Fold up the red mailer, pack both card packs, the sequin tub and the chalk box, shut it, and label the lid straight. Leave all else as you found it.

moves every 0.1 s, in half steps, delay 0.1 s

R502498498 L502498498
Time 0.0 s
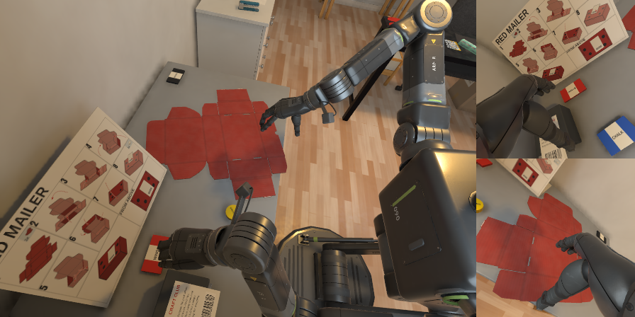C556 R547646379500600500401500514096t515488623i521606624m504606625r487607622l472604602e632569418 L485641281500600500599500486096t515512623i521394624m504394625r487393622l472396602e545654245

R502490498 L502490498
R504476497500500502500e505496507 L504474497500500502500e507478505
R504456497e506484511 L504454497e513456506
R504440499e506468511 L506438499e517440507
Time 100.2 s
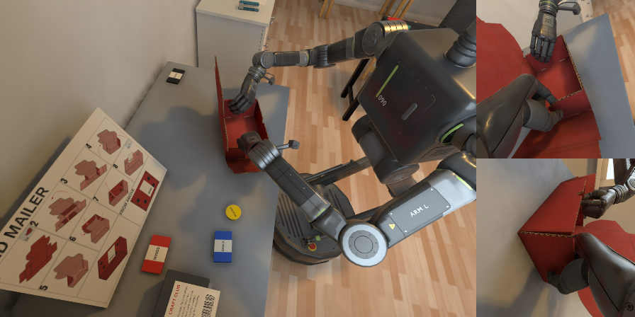C556 R510675431431571484520497402017t515534623i521568626m504564625r488561622l472563609e607643488 L527672375509598518531514406000t515459623i517448625m506455563r490457556l478458551e580630285

R498500500t503519493i499483495m500492497r500496498l500499500
R500510500
R502520498t502513496i499488497m500494498r500497499l500499500
R502528498t503516495i500488496m501494498
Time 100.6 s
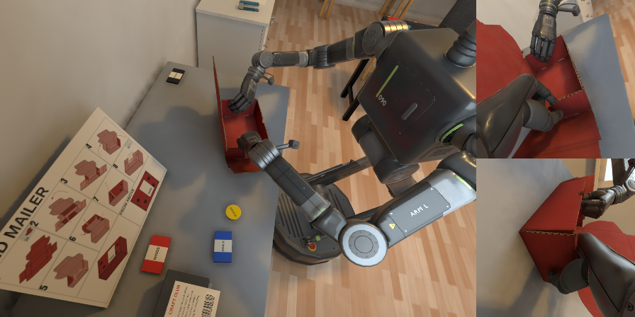C556 R509675432431570483520497402012t515536622i521564625m504562624r488560621l472562609e607644488 L527672375509598518531514406000t515459623i517448625m506455563r490457556l478458551e580630285

R502536498t503513496i500490497m501495498r500498500 Lt502481492i503520491
Rt502505498i500497499m500499499r500499500 Lt501493498i501507498
R500532500t501500499i500501500m499501500r500501500l500501500 Lt500501500i500499500
Rt502500499i500502500m499502500r500502500l500502500 L500506500t500502500
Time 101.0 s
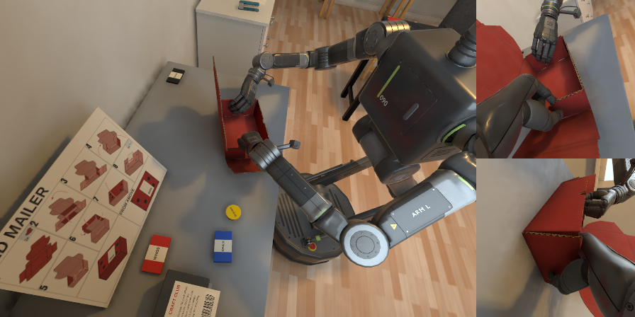C556 R510677431431570483520496402016t513533622i520565625m504563624r487560622l472561609e607644487 L528672375509598518531514406000t514460623i517446625m506455563r490457556l478458551e580630285

Rt502500500i500502500m500502500r500502500l500503500 Lt500502500i500499499
Lt500502500i499498500
Lt501506500i499494500m500500502r500501501l500501501
Rt501501500 Lt501509500i499490500r500500503l500500503
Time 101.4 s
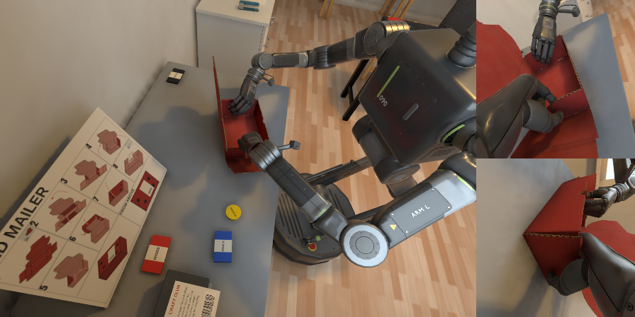C556 R510677431433572484519496402019t514532623i520567625m504565624r487562622l472564609e607644488 L528673375509598518531514406000t514463623i517445625m506455563r490457556l478458551e580631285

Lt501508501i499492500m500501507r500502505l500501504
Lm500501504r500501503l501503504
R498524498501500506500 L498492500t500504501i499496501m500501507r500503504l501502505
R498528498506506509500 L500458500t500508500i500492500m500500505r500502504
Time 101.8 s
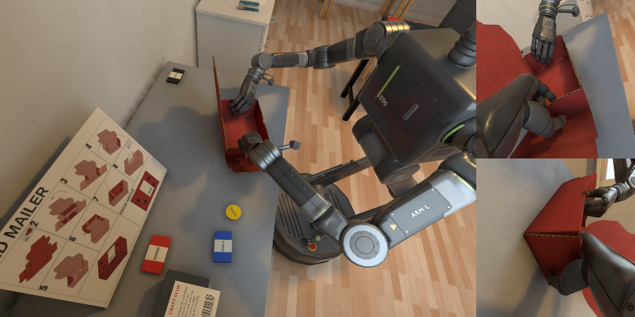C556 R510677431433573484519496402019t515532623i520567625m504565624r487562622l472564609e607644488 L528673375509598518531514406011t515471624i516435625m506456568r490459561l478461556e580631285

R499530496510510512500 L502418502500500502500t500510500i500490500m500500505e485460482
R502528498504504522500t501501499 L504394499502494512500l500500502
R502522500493496528500i501500500 L503396495504490522500r500499501
R503518504488490524500t501502499 L492418487506488523500r500499501
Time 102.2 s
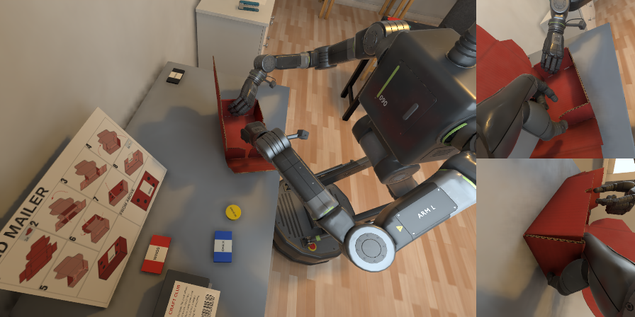C556 R510677431429569490515501401019t515532622i520567625m504565624r487562622l472564609e608644488 L529658374504598518533516407025t515481624i515425625m507456574r490461565l479461559e578625282

R503520504491490518500i500499500 L481440485505490517500r500499501
R504522501494492513500t499502500 L482468489504494510500
Rt499502500 L491486495501498504500
Ri500499500
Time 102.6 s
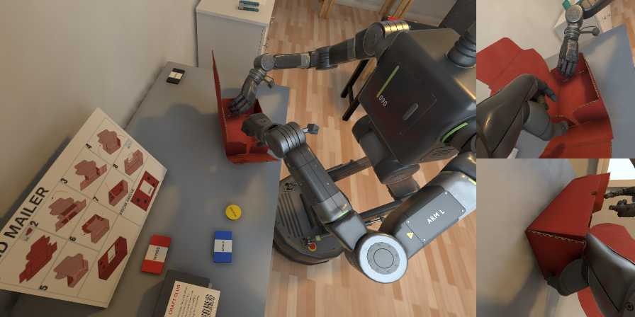C556 R509677432427566484519497402019t516532622i521567625m504565624r487562622l472564609e610644488 L526647372492597521536523409026t515482624i515425625m507456574r490460566l479461560e579621277

Rt499502500
Ri500498500
hold
R506520497t498502499
R504512497499498506500
R500504498500500502500t499496501i500499500m500500501r500497500l500497500
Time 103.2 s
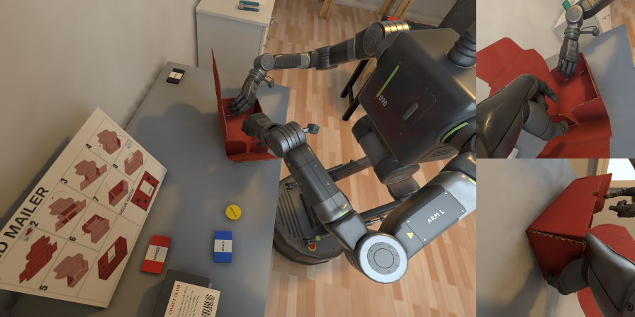C556 R509677432426566484519497402018t516532623i521567625m504565624r487562622l472564609e610644488 L526647372492597521536523409026t515482624i515425625m507456574r490460566l479461560e579621277

R499496496503502495500t500495502m500497501r500495500l500495500
R499490496505506493500i501500500r500495500
R499490496503502495500m500496500r500495500l500495500
R500492498r501500500l500495500
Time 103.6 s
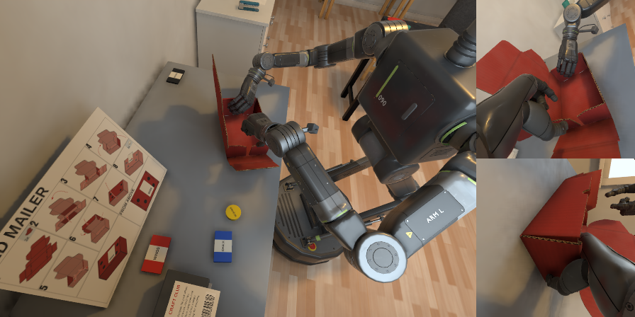C556 R509676432430571487517499402023t515527624i521567626m504563625r487559622l472560609e607643489 L526647372492597521536522409026t515482624i515425625m507456574r490460566l479461560e579621277

R502494500496496501500t501513497i499494499r500502500l500502500
R502494500496496501500t502525492i499488497m501496498
R502496500496496499500t503532488i499484495m501493497r500500499
R500496498496496501500t502524490m501492496r501496498
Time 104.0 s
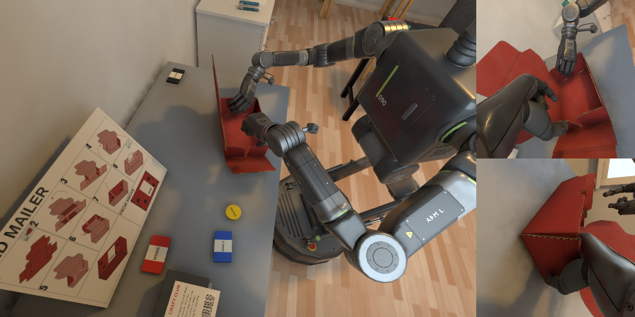C556 R509675432431571485519498402015t515533623i521564625m504562625r487560622l472559609e607642489 L526647372492597521536522409026t515482624i515425625m507456574r490460566l479461560e579621277

Rt502524491i500486495m500490496r501493497l501499500
hold
R502496500r500495498
Ri499489496l500499500
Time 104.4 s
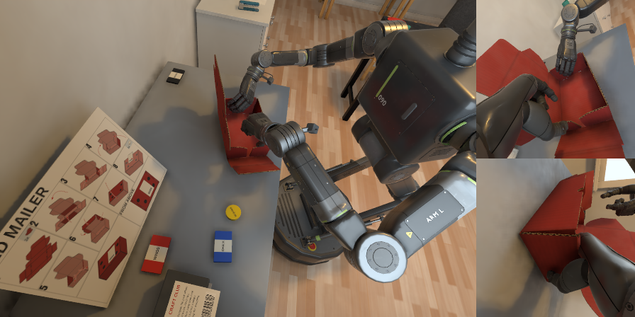C556 R509675432431571483521496402009t515536623i521560624m504559624r488558621l473560609e606643489 L526647372492597521536522409026t515482624i515425625m507456574r490460566l479461560e579621277

hold
hold
hold
hold
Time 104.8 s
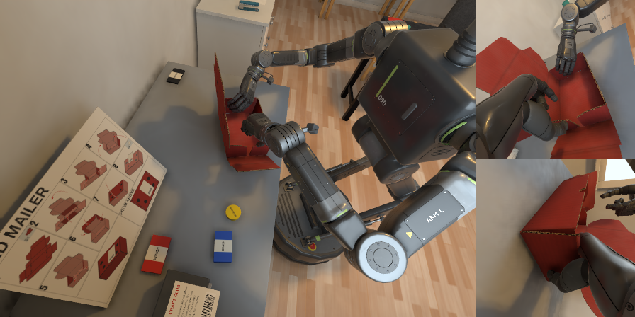C556 R509675432431570483521497402008t516537623i521560624m504559624r487558621l473559609e607643489 L526647372492597521536522409026t515482624i515425625m507456574r490460566l479461560e579621277

R506496499t502523490i499488496m501491497r501496499l500499500
hold
hold
hold
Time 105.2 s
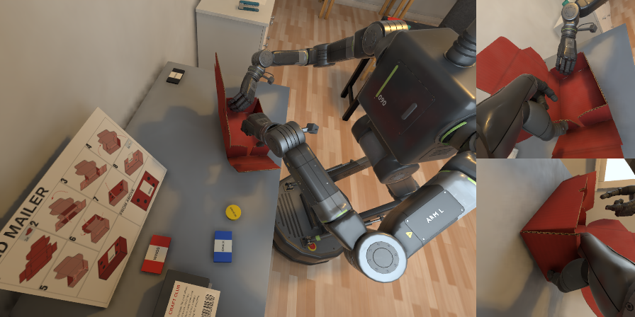C556 R509675432431570483520497402007t516537623i520559624m504558625r488558621l473558609e607642489 L526647372492597521536522409026t515482624i515425625m507456574r490460566l479461560e579621277

R502506500498498500500
R500514500498496502500
R502522500497498507500
R502522500499498508500t501524490i500489496m500491496r500495498l500499500
